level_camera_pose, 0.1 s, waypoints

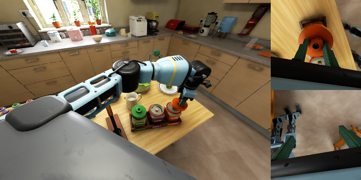R 519 271 -69, -10 97 -21, 90 0 -44, 110. L 270 420 337, 0 100 -1, -27 -1 -96, 37. Base. Head 26 44. Camera 622, 0 70 72, 100 0 0
R630568233490597479590500456110 L567605334500600499473499404037 B500500500 E500500

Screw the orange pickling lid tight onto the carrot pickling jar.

R630567233491598481590500456110 L564607335500600500473500404028 B499500500
